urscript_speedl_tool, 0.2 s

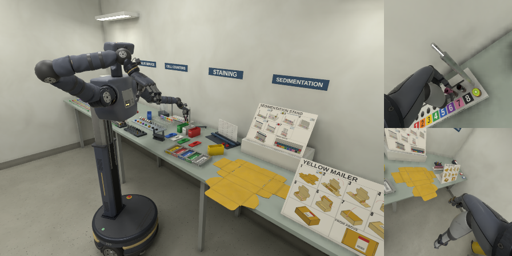R -204 245 996, 0 100 0, 97 0 -25, 96, tips 15 -12 123, 21 106 124, 4 106 125, -13 107 122, -28 104 102. L -50 710 2160, 1 100 -1, -69 0 -73, 4, tips 15 -32 124, 16 -57 125, 7 -45 63, -10 -42 56, -22 -42 51. Base. Camera 777, 1 36 93, 100 -2 0

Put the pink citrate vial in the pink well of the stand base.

speedl(in_tool([0.000, 0.000, 0.000, 0.00, 0.00, 0.00]), a=5) # right
rq_move(0) # right
set_thumb([0.000, 0.000, 0.000]) # right
set_index([0.000, 0.000, 0.000]) # right
set_middle([0.000, 0.000, 0.000]) # right
set_ring([0.000, 0.000, 0.000]) # right
set_little([0.000, 0.000, 0.000]) # right
speedl(in_tool([0.003, 0.000, 0.045, 0.00, 0.00, 0.00]), a=5) # left
rq_move(255) # left
set_thumb([0.000, 0.000, 0.000]) # left
set_index([0.000, 0.000, 0.000]) # left
set_middle([0.000, 0.000, 0.000]) # left
set_ring([0.000, 0.000, 0.000]) # left
set_little([0.000, 0.000, 0.000]) # left
set_base([0.000, 0.000, 0.00])
